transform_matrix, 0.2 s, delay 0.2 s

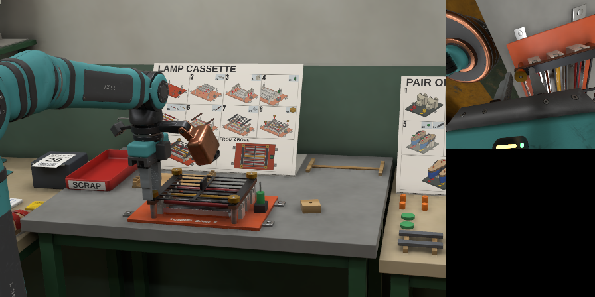R 544 96 69, -1 0 -100, 97 24 -1, 34. Camera -598 -880 598, 79 54 -28, 55 -83 -4
matrix: -0.237 0.972 -0.007 0.544 0.972 0.237 -0.003 0.096 -0.001 -0.008 -1.000 0.069; gripper: 0.034

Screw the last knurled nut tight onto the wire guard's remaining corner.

matrix: -0.965 0.261 0.001 0.545 0.261 0.965 -0.004 0.096 -0.002 -0.004 -1.000 0.070
